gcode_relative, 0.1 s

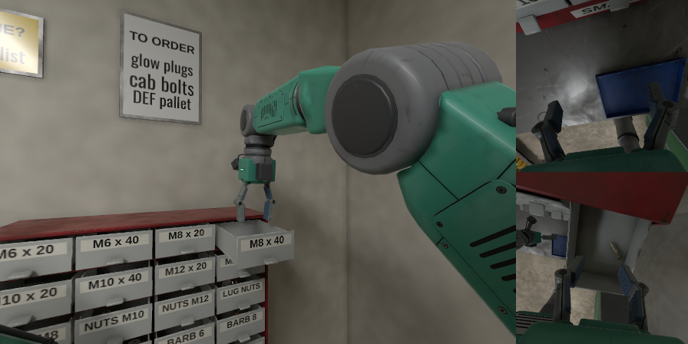R 599 -269 1473, 10 0 -99, -1 -100 0, 55. L 543 62 1052, 0 0 -100, 0 -100 0, 116. Base. Head -26 -1. Camera 126 -41 1568, 89 -45 2, -45 -89 0

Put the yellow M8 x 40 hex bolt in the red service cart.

T1 G91 G1 X0.5 Y-0.4 Z-0.2 A-0.2 B0.2 C1.7 S54.9
